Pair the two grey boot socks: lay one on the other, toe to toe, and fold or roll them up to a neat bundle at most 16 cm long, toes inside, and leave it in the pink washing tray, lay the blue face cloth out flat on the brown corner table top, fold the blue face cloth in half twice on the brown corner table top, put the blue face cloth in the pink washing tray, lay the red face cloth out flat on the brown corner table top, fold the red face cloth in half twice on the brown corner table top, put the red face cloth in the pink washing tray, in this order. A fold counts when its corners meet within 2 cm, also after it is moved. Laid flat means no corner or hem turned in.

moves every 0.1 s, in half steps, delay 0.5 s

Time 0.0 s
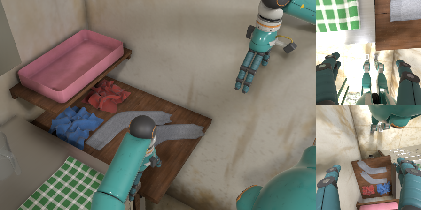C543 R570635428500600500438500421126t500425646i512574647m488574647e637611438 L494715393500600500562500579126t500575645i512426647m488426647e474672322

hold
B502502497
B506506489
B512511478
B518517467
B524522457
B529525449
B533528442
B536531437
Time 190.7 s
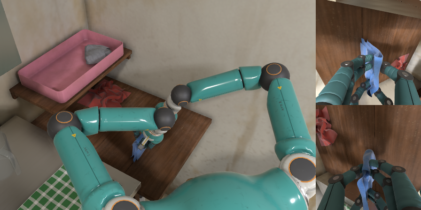C543 R505732462461589524576546454002t500485644i512509643m488498646e597654446 L494732441469588535424455546004t500524644i512503645m488503646e441667402

R543528475 L542530473
R535520481 L533520478
R526514486 L525512484
R514504492 L513504491
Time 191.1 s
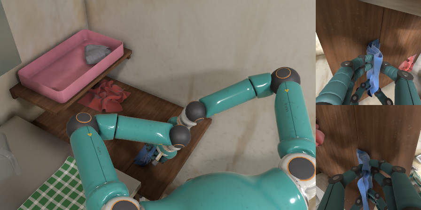C543 R515741456460588524575547454002t500485644i512509643m488498646e605657446 L504741434467587536425453546004t500524644i512503645m488503646e449672407

L504500495
R500500500
L500500500
Ri500499500 Li500507496m500508495
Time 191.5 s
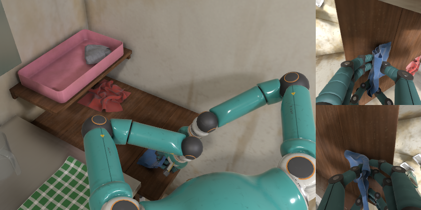C543 R524747451460588524575547454002t500485644i512509643m488498646e613661446 L513747429467587536425453546004t500524644i512503645m488503646e458678411

R497500504t500504498i500503501m500500498 L496500502t500492498i500498499m500499498
R496500505t500494501i500512503m500517501 L495500503t500499500i500482502m500482501
R493500504t500487501i500518503m500528501 L493500504t500504501i500476502m500478501
R493500504t500485502i500516503m500528501 L493500504t500507501i500475501m500472501
R493500504t500490501m500518500 L495500503t500506501i500481500
R495500503m500508500 L495500503i500489500m500488500
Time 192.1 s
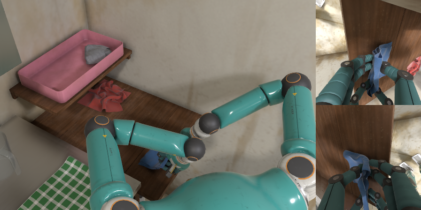C543 R525747450460588524576547454002t500485644i512509643m488498646e614662446 L514747428467587536425453546004t500524644i512503645m488503646e460679411

R495500503 L493500504m500496500
R494500501 L495500503
R496500500 L496500502
hold
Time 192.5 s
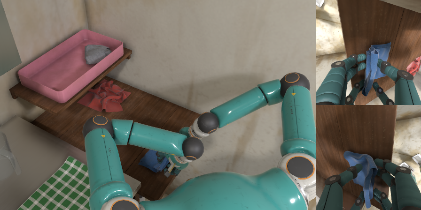C543 R524747451460588524576547454030t500475645i512524646m488520647e613662446 L513747429467588536425453546026t500526645i512483646m488483646e459679411

hold
hold
hold
hold
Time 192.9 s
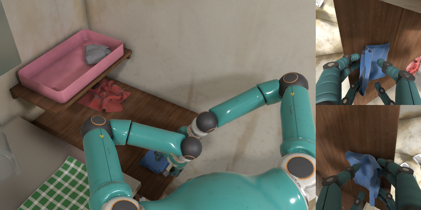C543 R522747452460588524576547454040t500471645i512528647m488528647e612662446 L512747430467587536425453546040t500529645i512472646m488472646e457679410

R504502498495500491500 L502502499495500491500
R505504497491500482500 L504504498491498482500
R505506497488500477500e462476502 L502506499488500477500
R508508494487500475500 L504506498487500475500
R517508489485500476500 L513508491485500476500
R527510483487500480500 L524512485487500480500
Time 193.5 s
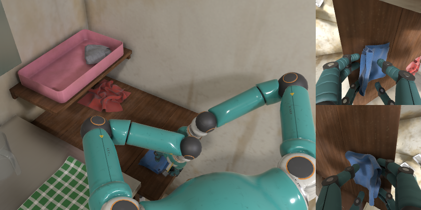C543 R523747452461589523576546454040t500471645i512528647m488528647e612662446 L512747430468588535424454546040t500529645i512472646m488472646e457679410

R536510478491500484500 L533512482491500484500
R541510476495500491500 L540510476495500491500e518510508
R540504476499500498500 L540504474499500498500
R537498480503500505500 L536496478503500505500
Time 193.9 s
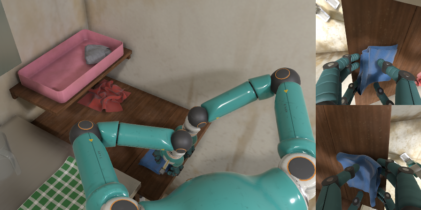C543 R526749450479597513583525449040t500471645i512528647m488528647e604658447 L514749428486596525417475550040t500529645i512472646m488472646e448682406

R518486491509500516500e542488489 L519484490508500514500
R498478501512500523500 L499476503512500523500
R484478509511498526500 L485480510512498527500
R480490513508496528500 L480490513508498528500
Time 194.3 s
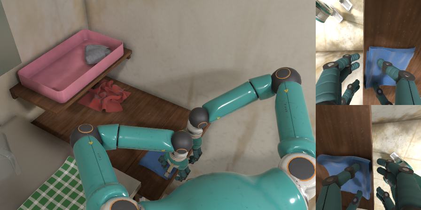C543 R533751445486599509584517449040t500471645i512528647m488528647e605657446 L521751424493598521415483551040t500529645i512472646m488472646e449684407

R481494515506498524500 L482494512506498524500
R487496509505500518500 L487496509505498518500
L493496504
R498500501
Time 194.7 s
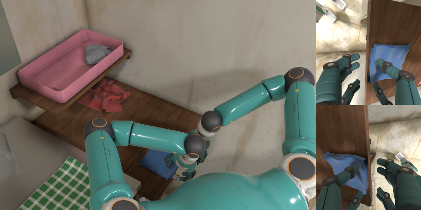C543 R535747444473595516581531451040t500471645i512528647m488528647e614655444 L523747423481594527418469549040t500529645i512472646m488472646e459681411

R498500501
hold
R500502500t500496500i500505500m500505500 L500504500t500504500i500495500m500496500
R500516500500498500500t500495500 L498518501t500505500m500495500
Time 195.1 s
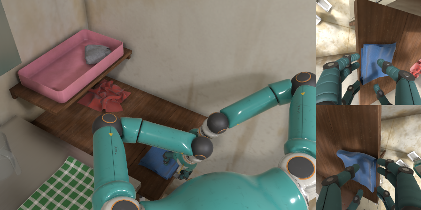C543 R531746446459589519576545453040t500471645i512528647m488528647e621659443 L519746425466589531424455546040t500529645i512472646m488472646e466678413

R499530498 L496532502
R501536497 L498538501
R499536498e492522506 L500536500
R500528500 L500528500
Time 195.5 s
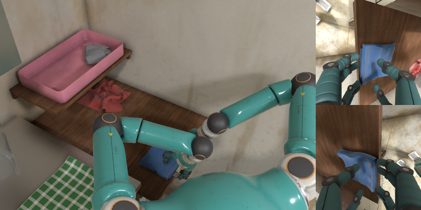C543 R531746446459589519576545453040t500471645i512528647m488528647e621659443 L519746425466589531424455546040t500529645i512472646m488472646e466678413

R500520500 L500520500
R500512500 L500512500
R500506500 L500506500
L503502496
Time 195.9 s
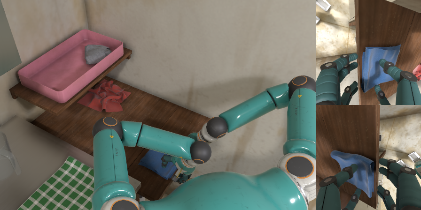C543 R531752446459589519576545454049t500466645i512532647m488532647e620664444 L519753425466589531424455546049t500534645i512468646m488467646e466682412

L506502494
L508500494
L507500492
L507500492t500499500
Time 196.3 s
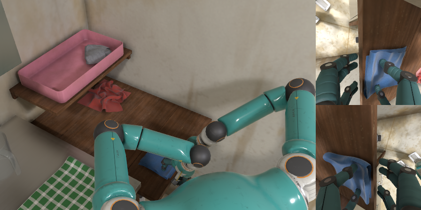C543 R531756446459589519576545454050t500466645i512533647m488533647e619667445 L519756425466589531424455546049t500534645i512468646m488467646e466685412

L506500494
hold
Lt500498500
L500500500
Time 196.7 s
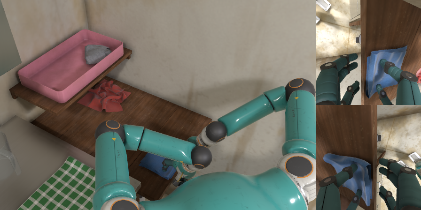C543 R531756446459589519576545454050t500466645i512533647m488533647e619667445 L520757424466589531424455546050t500535645i512468646m488467646e467685412

hold
R500502500
hold
L500498500
L502498499
L505498497
L506500494501500502500
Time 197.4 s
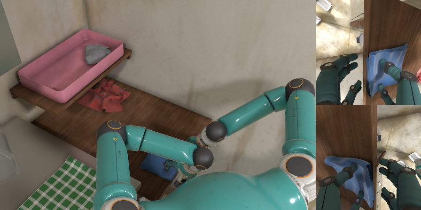C543 R531756446459589519576545454050t500466645i512533647m488533647e619667445 L521757423466589531424455546050t500534645i512468646m488467646e468686412

L506500494t500501500
L507500496
L507500496
hold
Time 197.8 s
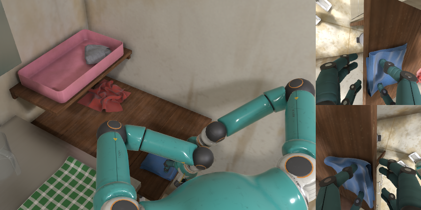C543 R531757446459589519576545454050t500466645i512533647m488533647e619667445 L521756423466589531424455546049t500534645i512468646m488467646e468686413

hold
hold
L498498501
L497496504
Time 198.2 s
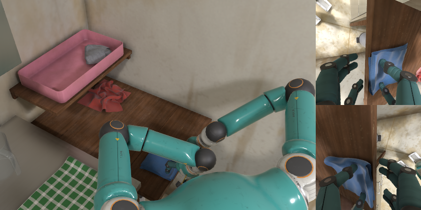C543 R531757446459589519576545454050t500466645i512533647m488533647e619667445 L522756422465588531424454546049t500534645i512468646m488467646e470686413

L493496508
L490498510
L492504506
L496508502
Le500496500
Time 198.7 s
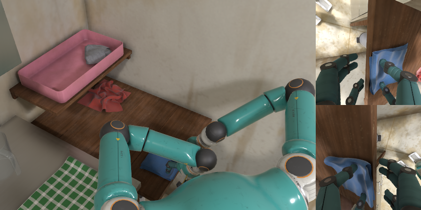C543 R531757446459589519576545454050t500466645i512533647m488533647e619667445 L523756422465588531424454546050t500534645i512468646m488467646e471686413

hold
hold
hold
R500502500
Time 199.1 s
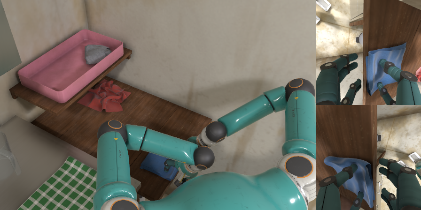C543 R531757446459589519576545454050t500466645i512533647m488533647e619667445 L521756424465589531424454546050t500534645i512468646m488467646e469686413

L500502500
R500504500
R500504500 L500504500
R500504500 Lt500499500
R500504500
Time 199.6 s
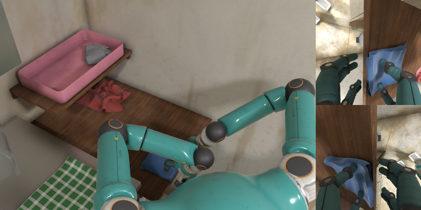C543 R531757446459589519576545454050t500466645i512533647m488533647e619667445 L521756424465589531424454546050t500534645i512468646m488467646e469685413

R498504501
hold
hold
Rt500501501
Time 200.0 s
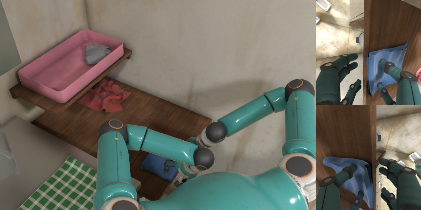C543 R531757446458589519576545454050t500466645i512533647m488533647e619668445 L521757423465588531424454546050t500535645i512468646m488467646e469685413

hold
R505504497t500505500i500495500m500495500 L504500498t500495500i500505500m500505500
R514504492t500505500 L511500494
R525504487t500501500i500495500m500495500 L519502490
R533504482i500495500m500495500 L526502486t500498500i500505500m500505500
R533504480i500495500m500495500 L526502486t500499500i500505500m500505500
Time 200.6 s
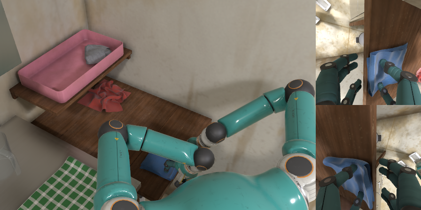C543 R531757446458589519576546454050t500466646i512533647m488533647e619668445 L521757423465588531424454546050t500535645i512468646m488467646e469685413

R525502484t500501500i500495500m500495500 L523502488m500505500
R516502491t500501500i500495500m500495500 L513502491t500499500i500505500m500505500
Ri500495500m500495500 L506502494i500505500m500505500
Ri500495500m500495500 Lm500505500
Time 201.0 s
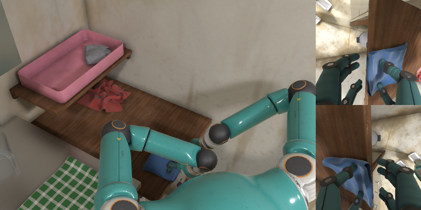C543 R536757443458589519576546454046t500464646i512527647m488527647e624668443 L525757421465588531424454546044t500533646i512473646m488472646e473686413

R502502499i500495500m500495500 Li500505500m500505500
R502502499500500500500i500495500m500495500 Lt500499499i500505500m500505500
Rt500501499i500495500m500495500 Lm500505500
Ri500495500m500495500 Lt500499500i500505500m500505500
